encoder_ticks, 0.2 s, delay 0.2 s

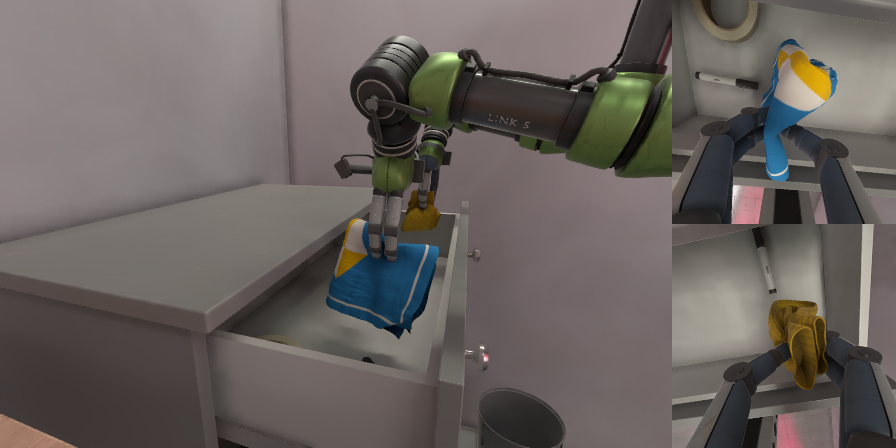R joints 19 1 104 41 -105 85, 475 -282 168, 11 -2 -99, -9 -100 1, 6, tips 0 4 143, 12 28 146, -12 27 146. L joints -10 3 102 38 -92 106, 486 83 168, 6 0 -100, 3 -100 0, 0, tips 0 -1 143, 12 -16 146, -12 -20 146. Torso joints 741. Base. Camera 384 573 328, 34 -91 -24, -94 -35 -2
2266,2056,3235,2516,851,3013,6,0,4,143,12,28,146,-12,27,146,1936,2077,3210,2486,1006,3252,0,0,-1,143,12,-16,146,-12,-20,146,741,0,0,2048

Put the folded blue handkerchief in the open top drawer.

2221,2081,3050,2467,954,2986,0,0,6,141,12,26,145,-12,24,145,1866,2111,3014,2418,1135,3239,0,0,-5,141,12,-11,145,-12,-18,145,741,0,0,2048
